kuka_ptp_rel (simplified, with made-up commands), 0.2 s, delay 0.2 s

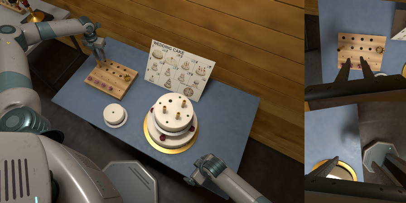R joints 88 53 -124 128 -114 55 -8, 425 -239 152, 0 14 -99, -100 1 0, 128. L joints 90 75 -110 85 93 -70 37, 534 621 212, 0 -1 -100, 47 -88 1, 36. Torso joints 785. Base. Camera 231 -172 1116, 30 33 -90, 69 -72 -3

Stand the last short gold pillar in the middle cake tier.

R: PTP_REL {A1 0.05, A2 0.06, A3 0.00, A4 0.07, A5 0.01, A6 0.02, A7 0.00}
L: PTP_REL {A1 0.07, A2 -0.92, A3 -1.81, A4 -3.97, A5 1.87, A6 1.11, A7 -2.73}
